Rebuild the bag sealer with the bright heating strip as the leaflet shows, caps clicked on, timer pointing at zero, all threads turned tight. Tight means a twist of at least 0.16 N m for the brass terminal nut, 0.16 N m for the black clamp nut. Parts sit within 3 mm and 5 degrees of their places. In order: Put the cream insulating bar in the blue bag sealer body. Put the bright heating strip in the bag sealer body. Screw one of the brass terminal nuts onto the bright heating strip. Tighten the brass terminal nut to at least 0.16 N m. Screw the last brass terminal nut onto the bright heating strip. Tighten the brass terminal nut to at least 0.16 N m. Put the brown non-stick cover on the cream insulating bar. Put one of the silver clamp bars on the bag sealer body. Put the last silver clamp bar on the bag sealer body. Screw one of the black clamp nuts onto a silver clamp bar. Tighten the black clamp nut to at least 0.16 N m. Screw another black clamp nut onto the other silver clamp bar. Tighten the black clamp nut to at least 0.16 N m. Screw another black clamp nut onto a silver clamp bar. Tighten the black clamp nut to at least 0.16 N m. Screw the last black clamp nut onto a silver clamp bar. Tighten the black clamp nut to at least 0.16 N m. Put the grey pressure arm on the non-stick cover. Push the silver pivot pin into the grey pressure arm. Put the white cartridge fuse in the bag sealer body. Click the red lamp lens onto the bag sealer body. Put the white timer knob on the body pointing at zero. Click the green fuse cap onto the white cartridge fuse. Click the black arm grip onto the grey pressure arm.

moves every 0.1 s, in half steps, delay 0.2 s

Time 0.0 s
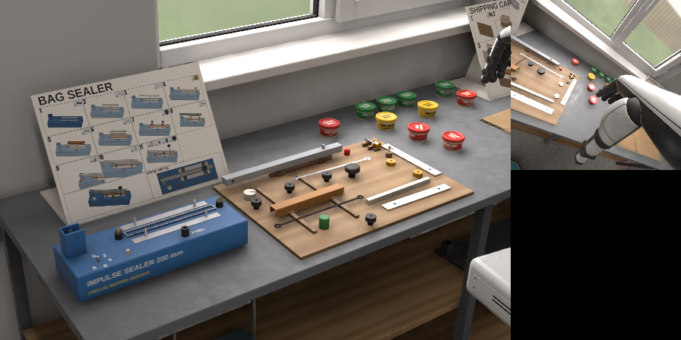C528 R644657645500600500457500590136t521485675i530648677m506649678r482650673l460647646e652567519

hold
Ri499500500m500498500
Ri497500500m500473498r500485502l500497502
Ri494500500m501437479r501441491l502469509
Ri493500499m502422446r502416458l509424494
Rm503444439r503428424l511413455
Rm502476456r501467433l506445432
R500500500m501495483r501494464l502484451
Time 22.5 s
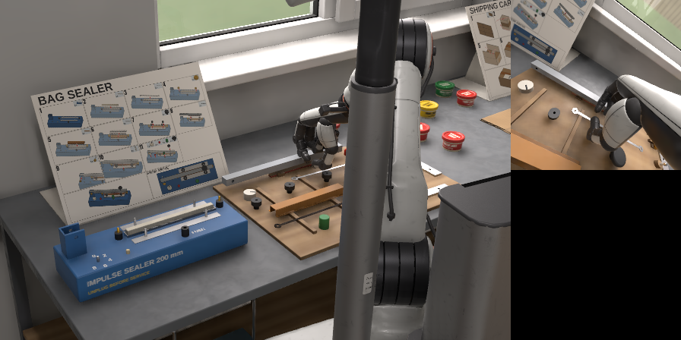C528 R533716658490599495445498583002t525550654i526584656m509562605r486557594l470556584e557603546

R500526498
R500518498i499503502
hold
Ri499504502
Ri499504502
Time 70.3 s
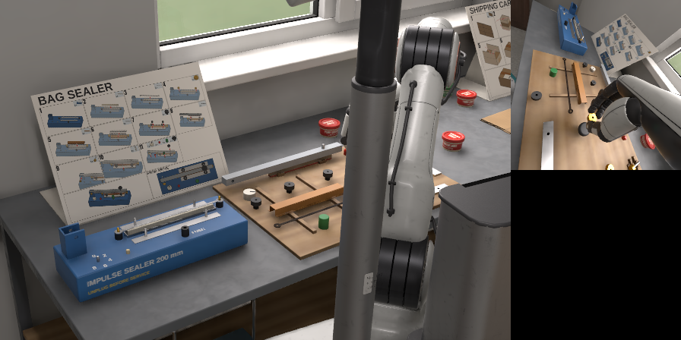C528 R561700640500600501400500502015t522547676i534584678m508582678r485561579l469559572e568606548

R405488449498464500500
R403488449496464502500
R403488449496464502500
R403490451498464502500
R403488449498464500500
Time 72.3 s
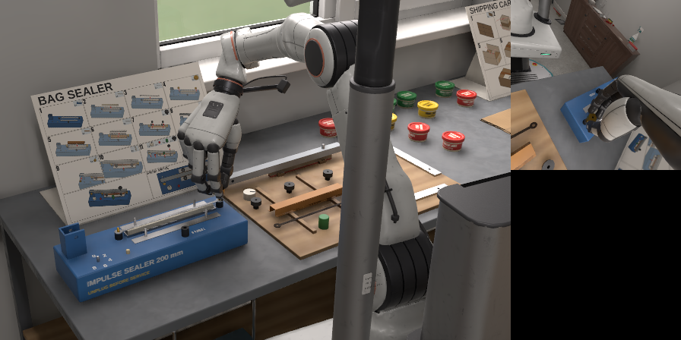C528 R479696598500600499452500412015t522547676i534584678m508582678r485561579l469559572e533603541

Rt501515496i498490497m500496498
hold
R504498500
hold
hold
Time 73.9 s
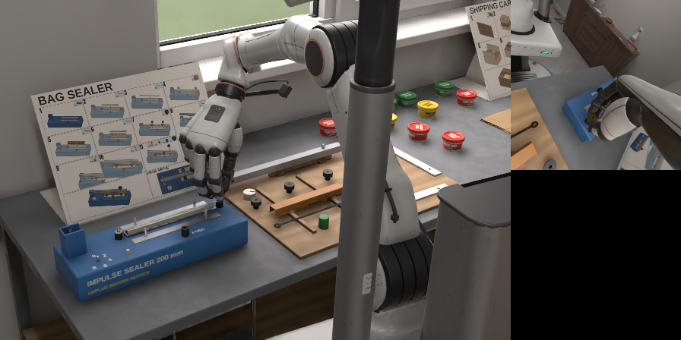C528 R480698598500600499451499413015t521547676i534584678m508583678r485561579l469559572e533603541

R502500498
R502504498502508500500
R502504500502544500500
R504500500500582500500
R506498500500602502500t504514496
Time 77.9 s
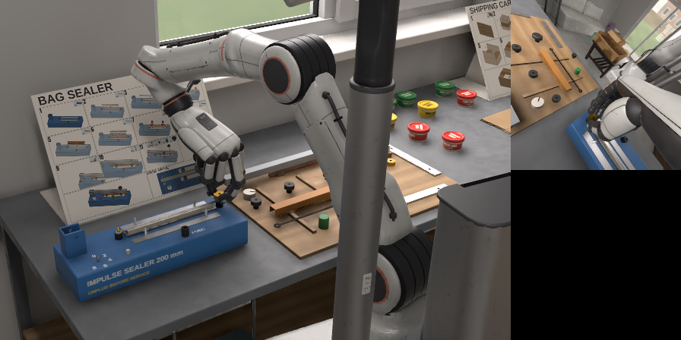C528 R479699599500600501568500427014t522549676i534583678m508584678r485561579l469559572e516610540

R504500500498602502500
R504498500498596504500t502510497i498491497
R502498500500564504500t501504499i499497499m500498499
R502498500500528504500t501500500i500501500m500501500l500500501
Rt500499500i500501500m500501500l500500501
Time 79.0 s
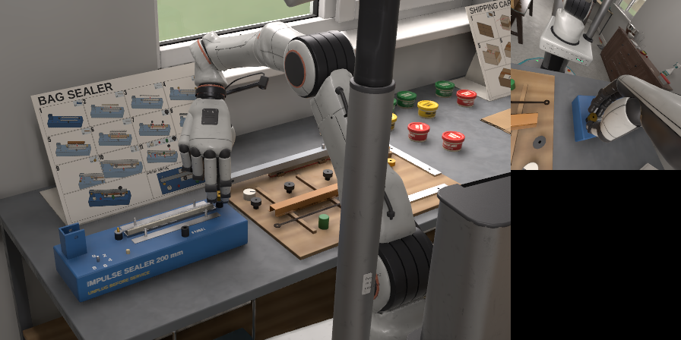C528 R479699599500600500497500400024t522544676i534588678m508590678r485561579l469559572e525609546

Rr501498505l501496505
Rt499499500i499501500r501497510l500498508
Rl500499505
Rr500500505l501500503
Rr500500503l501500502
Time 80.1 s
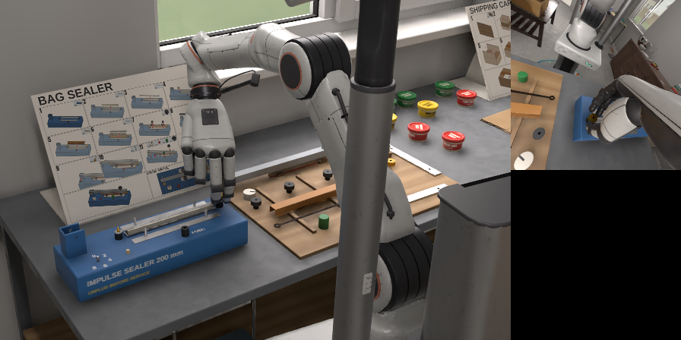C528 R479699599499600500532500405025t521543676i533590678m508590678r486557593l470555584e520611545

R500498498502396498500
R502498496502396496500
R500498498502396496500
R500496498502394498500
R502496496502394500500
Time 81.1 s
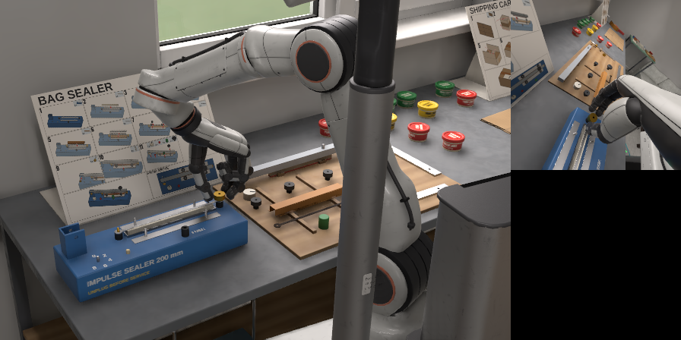C528 R479699598501600498569501572025t521543676i533590678m508590678r486557594l470555585e533592513

R504498498502404504500
R504496498502412504500
R504496498502426504500
R504496498502436504500
R504498500502446502500
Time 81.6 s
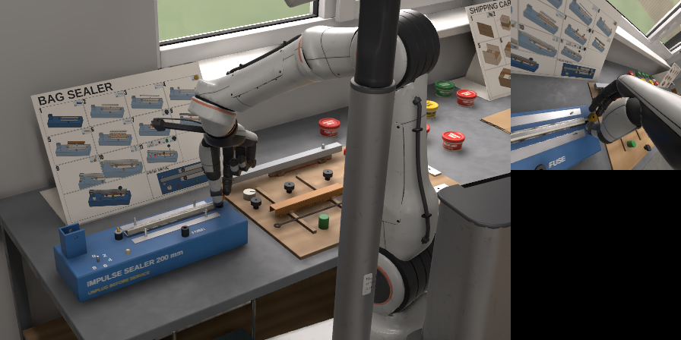C528 R480699598502600499491501600025t521543676i533590678m508590678r486557594l470555585e551588500

R502496500500456502500
R502496502500464504500
R502498502500468504500
R504498500500468502500
R502498500500470502500
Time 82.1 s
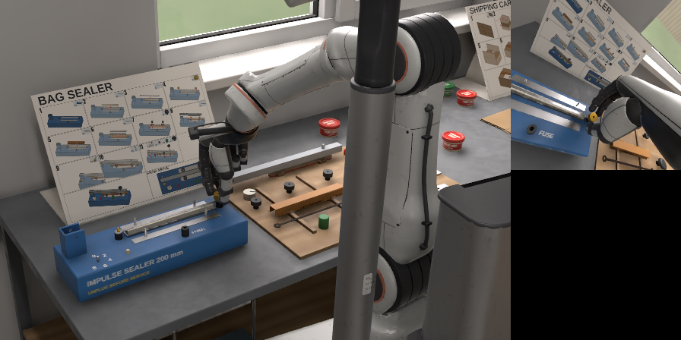C528 R480699598501600499454501589025t521543676i533590678m508590678r486557594l470555585e554588497

R502498502500470502500
R502498502500468502500
R502498500500466502500
R502498500500466502500
R502498502498460502500
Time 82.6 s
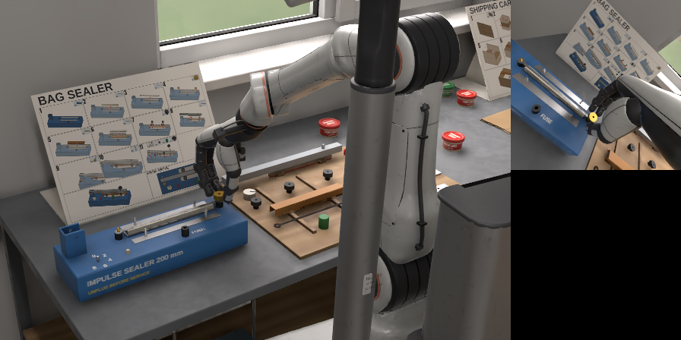C528 R480699598501600500430501571025t521543676i533590678m508590678r486557594l470555585e553588499

R500498502498454502500
R500498502498448502500
R502500500498440502500
R502500502498432502500
R502500502498422500500
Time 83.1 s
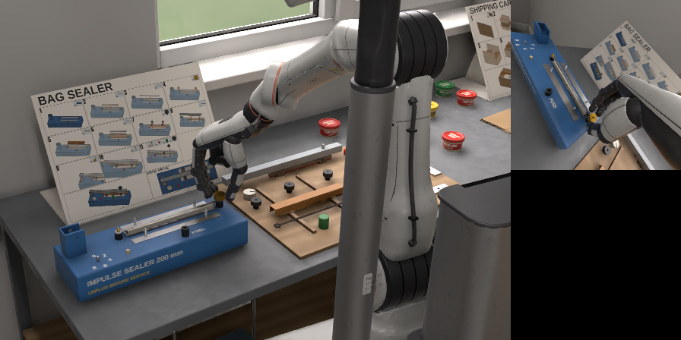C528 R480699598500600501404500529025t521543676i533590678m508590678r486557594l470555585e549589508

R502500502498410500500
R502502502496402500500
R502504502496398498500t500501500i500498500m500497499
R500504502496398496500t500504500i500495500m500494499
R500502502496400496500i500495500
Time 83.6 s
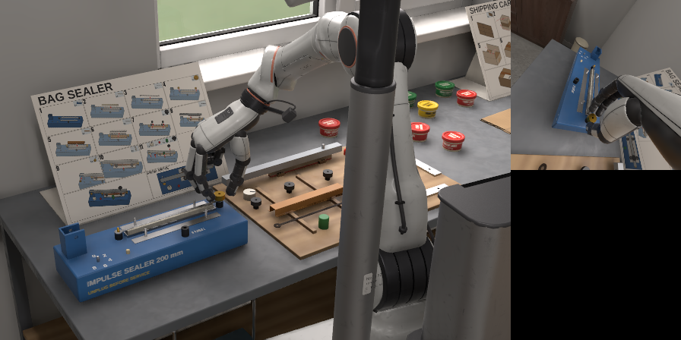C528 R480699598499600502415500447025t521543676i533589678m508589678r486557594l470555585e541596530

R500502500496432496500t500504500i500495500m500495500
R502502500496474496500t500504500i500499499m500501500
R504500500t500504499i500497499m500499500r500500499l500500499
Rt501509497i499494498m500497498r500500496l501501497
R502500498500504498500t502511497i499492498m500494498l501501496
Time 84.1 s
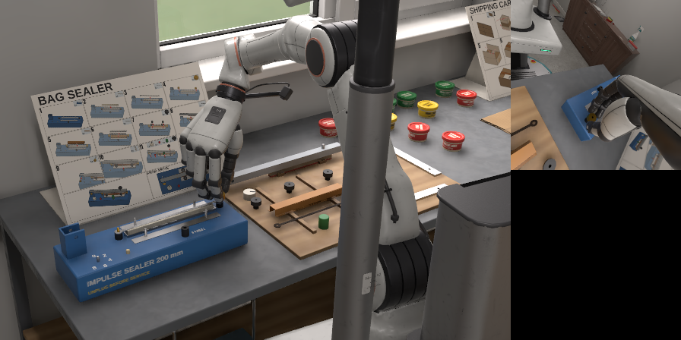C528 R479699599499600500451500413018t521547677i534586678m508585678r486557594l470555585e533603541

R504500498500534498500t502511496m500494497r500500496l501501496
R504498498500576500500t502513496i499492497r499500496l501501496
R506498498500600500500r499500496
R506498496502606502500i498493498r500501496l500501497
R504498496504604502500m500494498r500501496l500501497
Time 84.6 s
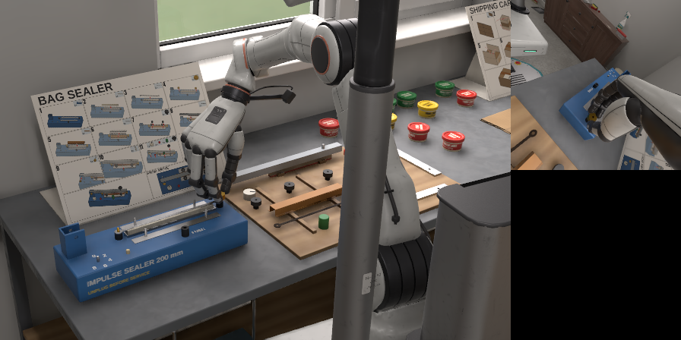C528 R480699599501600499423500436015t520548676i534584678m509584677r486557588l470557579e539597534

R504498494504600502500
R504498496504590502500t504513497r500501496l500501497
R502498496504580502500
R502498496504570502500r500501497l500501497
R502498496504560502500r499502498
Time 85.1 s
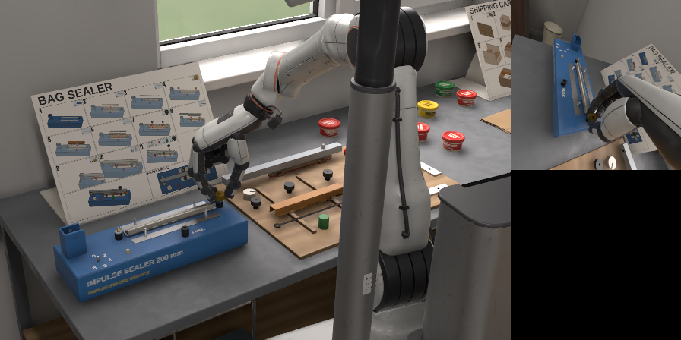C528 R480699598501600498402501521015t520548676i534585678m509584677r486558582l469559574e548589510

R502500494504550500500
R500500496502544498500
R500500496502540500500
R500500496502534500500
R500500496502532500500
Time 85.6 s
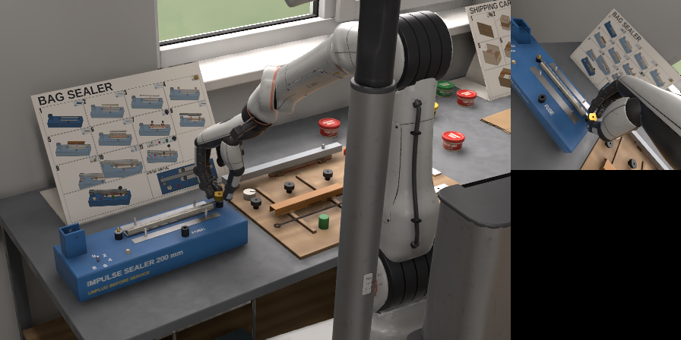C528 R480699598500600499427501569015t521548676i534585678m509584677r486560580l469559572e552588500

R500500496502530498500
R500500496502530498500
R500500496500530500500
R500500498500532500500
R500500498500534498500
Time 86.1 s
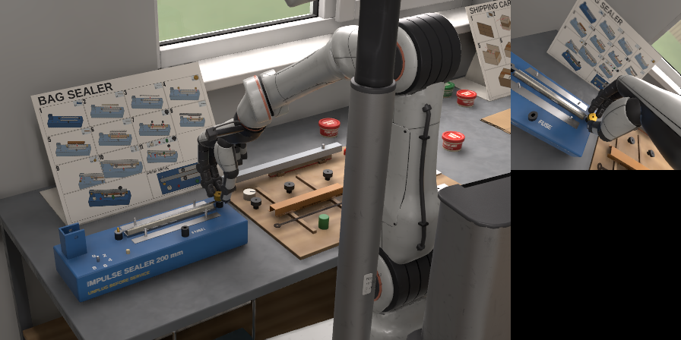C528 R480699598500600499451501587015t521548676i534585678m509584678r486560580l469559572e554588497

R500500496500536498500
R500500496502544498500
R498500498502554498500t505512496r500501499
R498500498500562500500
R498500500500574500500
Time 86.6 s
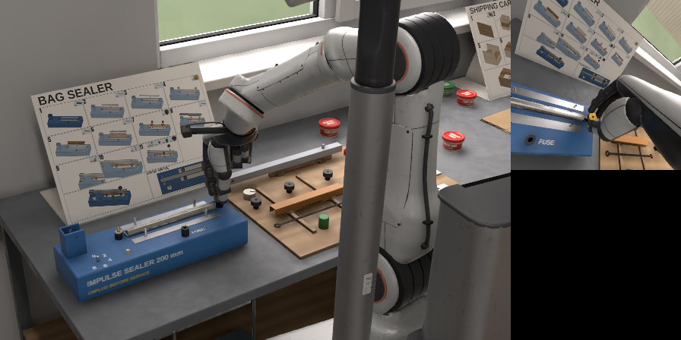C528 R480699598500600499488501599015t521548676i534585678m509584678r486560580l469559572e552588499

R498500500500586498500
R496500500500596496500
R496500500500600496500
R498500502500602498500
R498500502498604498500
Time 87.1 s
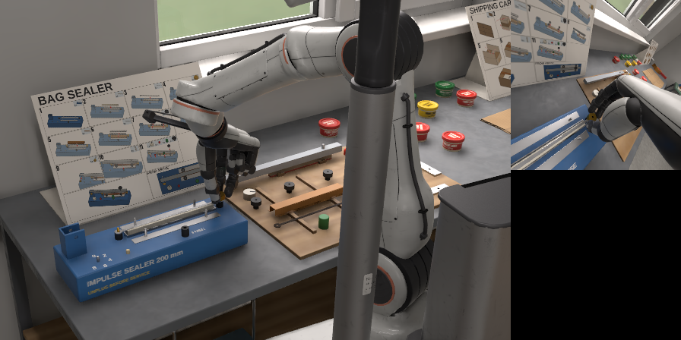C528 R480699598500600500564500576015t522548676i534585678m509583677r486561579l469559572e536591511

R498500504498604498500
R500500504498606498500
R500500504498606500500
R502500504498604500500
R502500504498606500500
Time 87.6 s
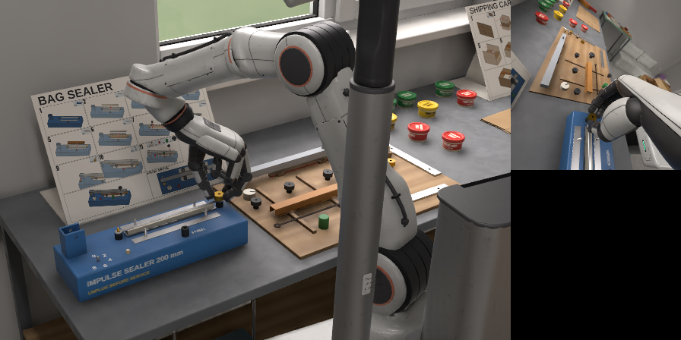C528 R479699598500600501600500498015t522548676i534585678m509583677r486561579l469559572e518603530

R504500504498606502500
R504500504498604502500
R506498504500604502500
R506498502500602502500
R506498502500598504500t502511497m500495498
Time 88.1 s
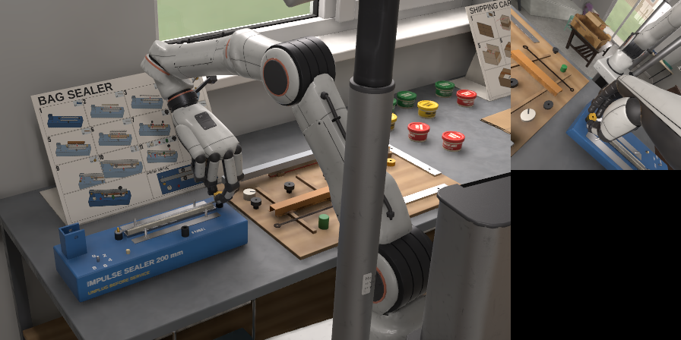C528 R479699598501600500554500416015t522548676i534585678m509583677r486561579l469559572e518612545

R506498502500568504500t501505499i499497499m500498499
R506498500500530504500t500499500i500501500m500501500
Rm500501500
Rt501499500i500502500m500502500
Rt501498500i500502500m500502500
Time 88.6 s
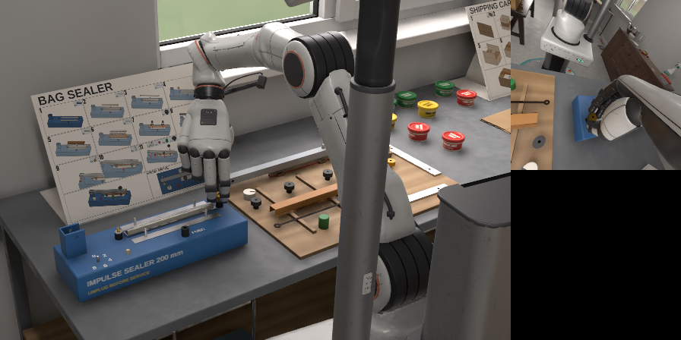C528 R479699599501600500497500400018t521546676i534586678m509585677r486561579l469559572e525609546

Ri500502500m500502500
hold
Rt500501500i500501500
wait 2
R502496498500460500500r501500500l499500500
R500496498500418500500
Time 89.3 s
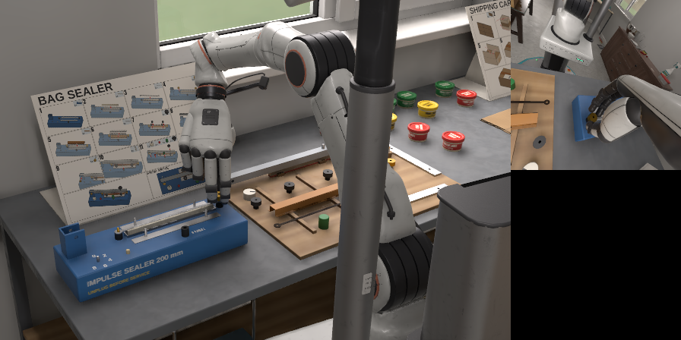C528 R479699599500600500497500400022t522545676i534589678m509588678r486561579l469559572e526609546

R496498498500400500500
R498500498500396498500t500499500i500501500m500501500r499499502l501500502
R500500498500396496500m500502500r499499505l502497507
R500498496502396496500t499499500r499498505
R500498496502394498500t499499500r500496505l500499504
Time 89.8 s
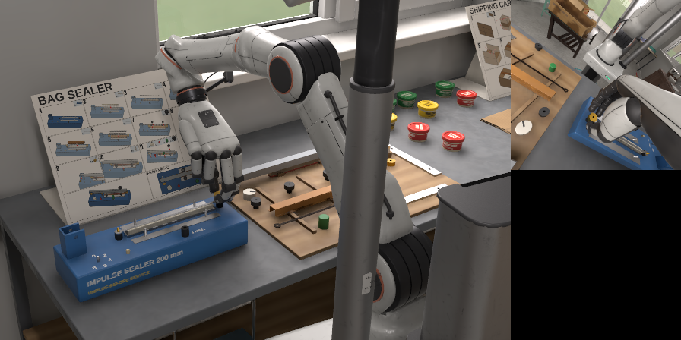C528 R479699599498600500568501427022t522545676i534589678m509588678r486560580l468559573e517610541

R500496496502396498500r500497505l500501504
R502498496502394498500r500498505l500501504
R502498496502396498500r500500503l501500502
R502496496502394498500r500500503l501500502
R502496498502396500500t500499500r500500503l501499501
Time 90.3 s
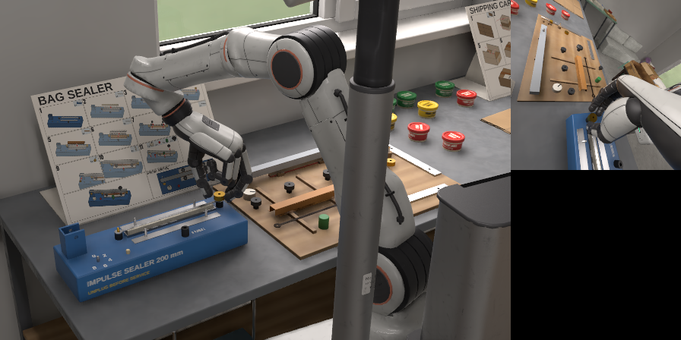C528 R479699598500600499596501527024t521544676i534590678m509590678r486556590l469557582e523598523

R502496496502398502500l500499502
R504496496502400502500r500501502l500499501
R504496496502402502500l500499501
R504498496502404502500r500501501l501499501
R504498496502416504500
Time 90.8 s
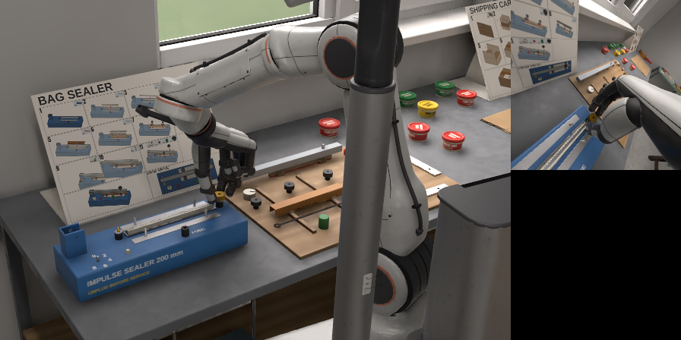C528 R480699598501600499533501594025t521543676i534590678m509590678r486557593l469556584e543589506

R504496498500430504500
R504496500500440504500
R502496500502450504500
R502498500502458502500
R502498500500464502500
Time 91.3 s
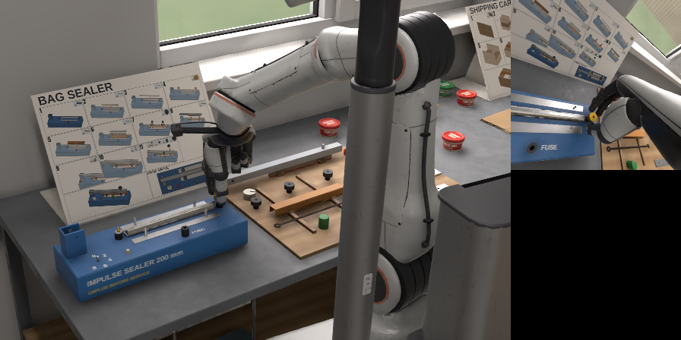C528 R480699598502600499473502596025t521543676i534590678m509590678r486557594l470555584e553588498

R504498502500468502500
R504496502500470504500
R502498500500470502500
R502498500500470502500
R502500500500470502500
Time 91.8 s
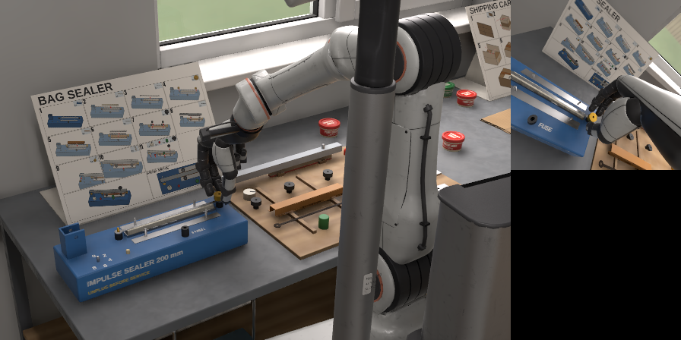C528 R480699598501600499443501582025t521543676i534590678m509590678r486557594l470555584e553588497

R502498500498468502500
R502498500498464502500
R500498502498460502500
R500500502500454502500
R500500502500446502500
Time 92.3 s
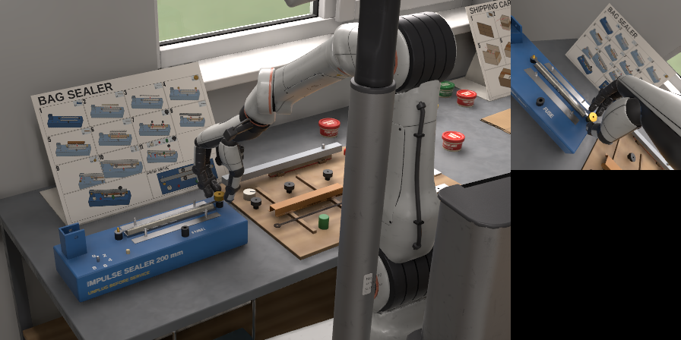C528 R480699597501600500420501560025t521543676i534590678m509590678r486557594l470555584e552588501

R502498502498438502500
R502498502498428500500
R502500502496418500500
R502500502496408500500
R502502502496402500500
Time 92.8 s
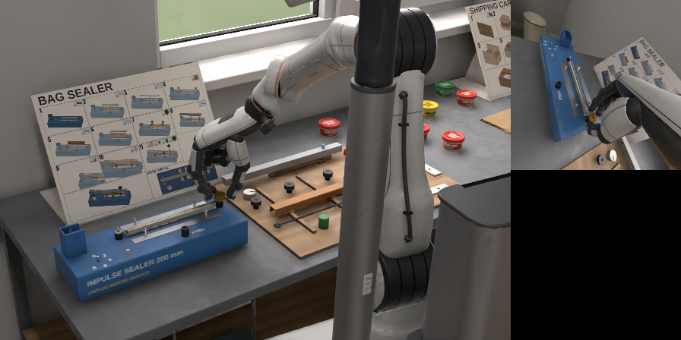C528 R480699598501600502400500505025t521543676i534590678m509590678r486557594l470555584e546590517

R500504502496398500500t500501500i500496499m500498500
R500504502496396498500t500504500i500494499m500495500
R500502500496404496500i500494500
R500500500496440496500i500501500m500495500
R502500500496478496500t500503500m500495500
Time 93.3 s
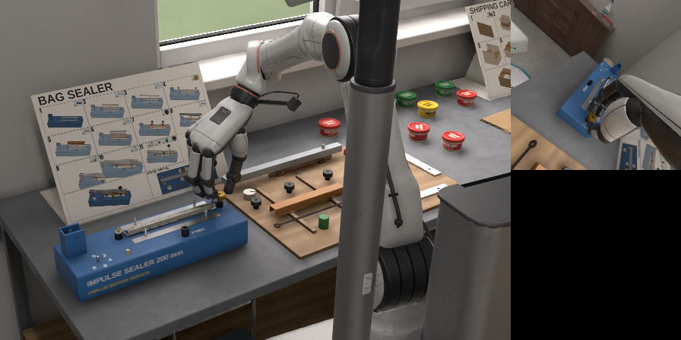C528 R480699599498600501443500418019t521546676i534586678m509586678r486557594l470555584e535601539

Rt500498500m500495500
Rt500503499i499495499m500498498r500500499
R502500500500508498500t501509497i499492498m500496497r500500496l500501497
R504500500500544498500t501514496i499491498m500494496l501501496
R504500498500584500500r500500496
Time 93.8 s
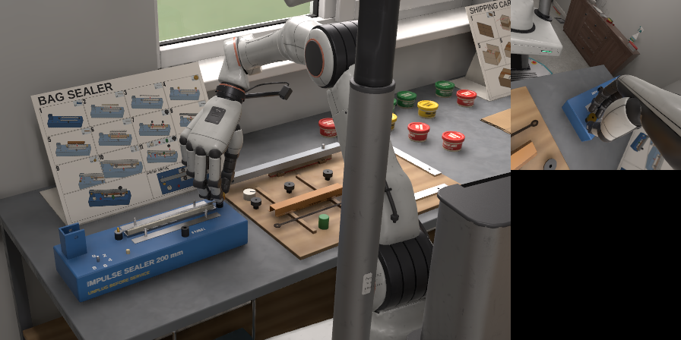C528 R479699599500600500450499413016t521547676i534586678m509583677r486557592l470556584e533603541

R506498498502602500500r500500496l501501496
R506498496502606502500t502512497r500500496
R504498496502604502500r500501496l500501497
R504498496504598502500r500501496l500501497
R504498496504588502500
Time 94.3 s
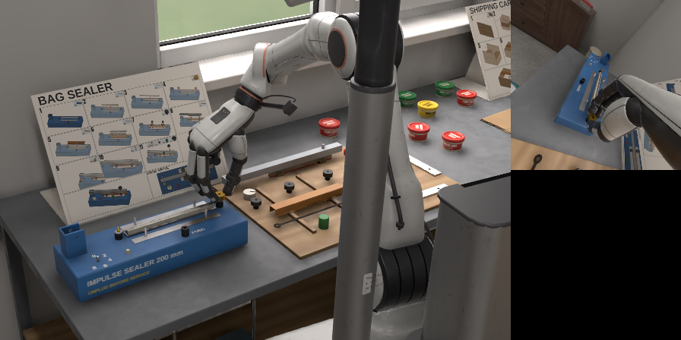C528 R480699598501600498401501483015t520548676i534585678m509583677r486557586l470557578e544592523

R504498494504576502500m499495498r499501496l500501497
R502500496504568500500
R502500496504556500500i498493498r499501497l500501497
R502500496504550500500
R502500496502542500500r500502498
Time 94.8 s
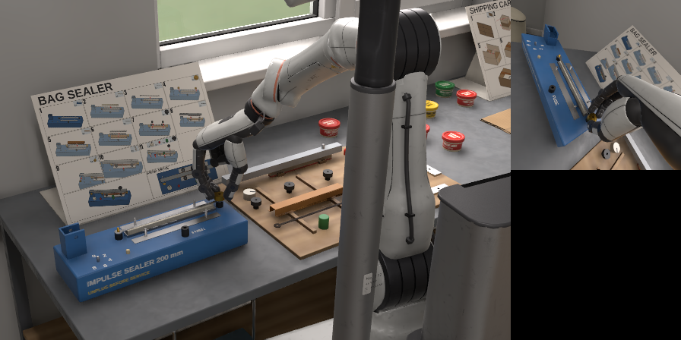C528 R480699598501600498412501547014t521548676i534585678m508583677r486558581l469559574e551588504

R502500496502538500500
R502500496502534500500
R500500496502532498500
R500500498502532498500
R502500498502530500500
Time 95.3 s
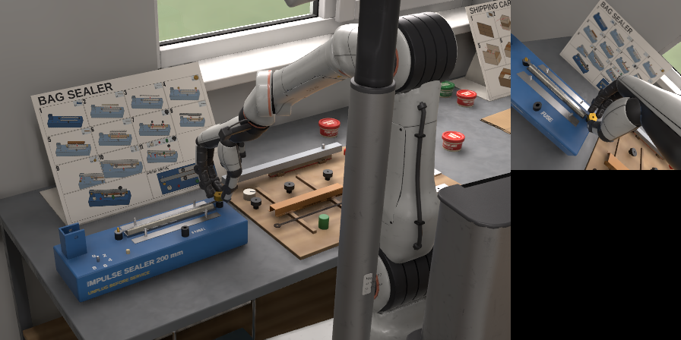C528 R480700598500600499435501576014t521549676i534586678m508583677r486560579l469559572e553588498

R500500496500530500500
R500500498500532498500
R500500498500534498500
R500500498502538498500
R500500498500546498500t503511497i499491498m500495499r499501500
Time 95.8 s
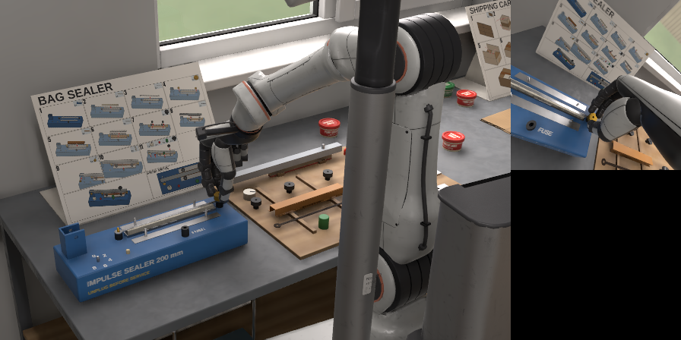C528 R480700598500600499463501593014t521549676i533585678m508583677r486560579l469559572e553588497

R500500498500556498500
R500500498502566498500
R500500498502578498500
R498500500500588498500
R498502500500596498500
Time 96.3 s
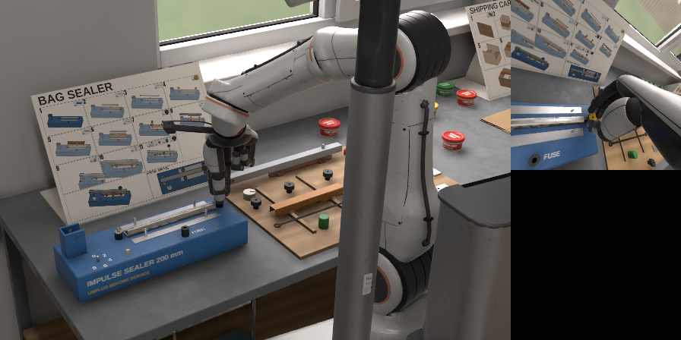C528 R480699598500600500519500598014t522549676i534585679m508583678r485561580l469559572e547588503

R498500500500600498500
R498500500498604498500
R498502502498606498500
R500502502498604498500
R500500502498604498500
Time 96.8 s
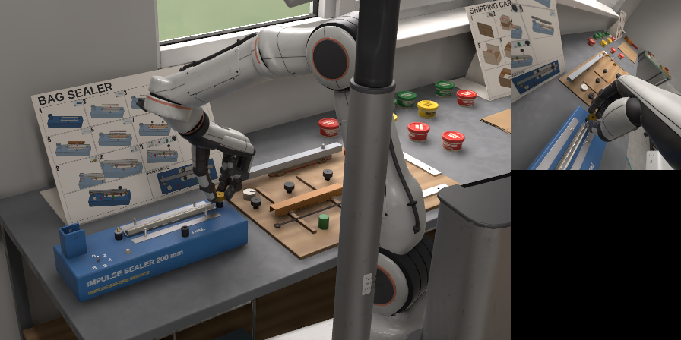C528 R479699598499600501586500551014t522548676i534584678m508583678r485561580l469559572e526596519

R500500502498606500500
R502502502498604500500
R502502502498602502500
R502500502498606502500
R504500502498604502500
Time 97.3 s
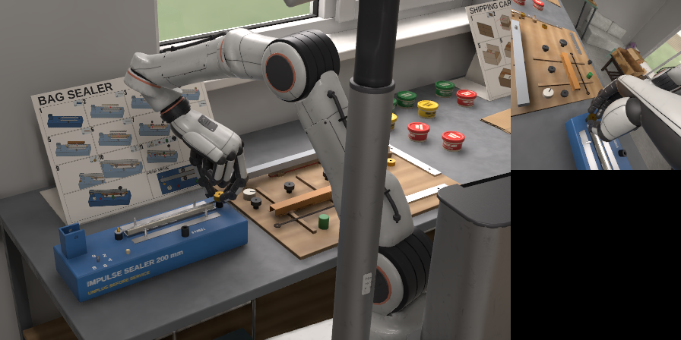C528 R479699598500600501585500448014t522549676i534584678m508583678r485561580l469559572e516608538

R504500502498604502500
R504500502498600502500t501511496i498491496m501496498
R506500500500594504500t501509497i498493497m501497498
R504500500500562504500t500503499i499497499m500499499
R504498500t500500501i500501501m499500501
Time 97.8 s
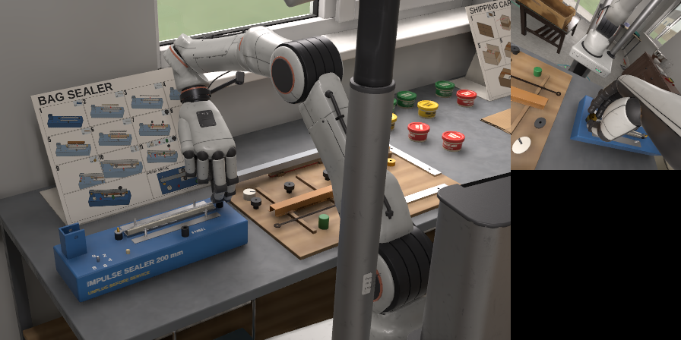C528 R479699599502600500516499401014t522549676i534584678m509583678r485561580l469559572e523610546

Rt501499500i500502500m499501500
R502500500500500502500t501498500i500502500m500502500
Rt501498500i500502500m500502500
R502498498t500497500i500503500m500503500
Rt500498500i500503500m500503500
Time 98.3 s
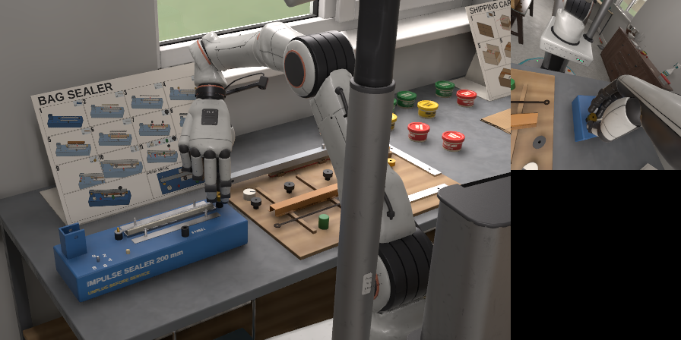C528 R479700599500600499497499400019t522546676i534587678m508585678r485561580l469559572e525609546

Rt500499500m500503500r500499501l500499501
Rr501500505l500498505
Rt500499501m501501500r501498505l500498504
Rm501501500r501497509l501498508
Ri499499500r499499506l501500505
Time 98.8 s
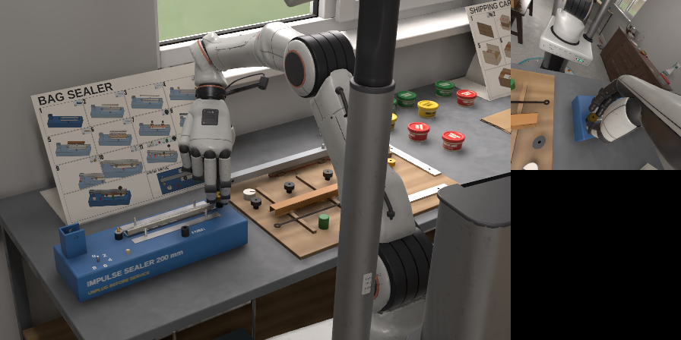C528 R479699599500600499497499400024t522544676i534590678m508589678r486560584l468557576e525609546

Rr499500505l501500504
Rr500500503l501500502
R502498500500496500500r500500503l500500502
R502498500500464500500l500500502
R500498498500426500500r500500502l500499502
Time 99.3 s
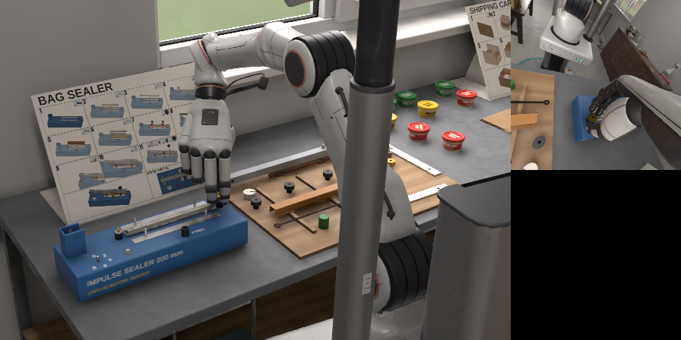C528 R479699599500600499498499400025t521543677i533589678m509590678r486558592l469557582e525609546

R498498498500406500500l501499501
R498498498502400498500r500499501l501499501
R500498496502398498500
R500498496500398498500
R500498498500402496500
